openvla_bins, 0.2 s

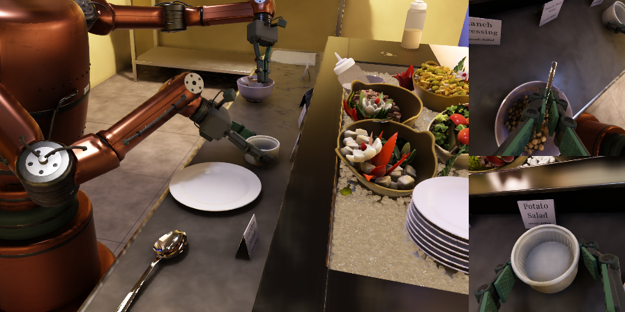R 71 -16 1167, 79 49 37, 13 46 -88, 87. L 95 -265 1499, 0 99 -13, -82 -8 -57, 6. Camera 555, 3 -88 -47

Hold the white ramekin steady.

128 128 128 128 128 128 146 132 128 124 118 123 149 0
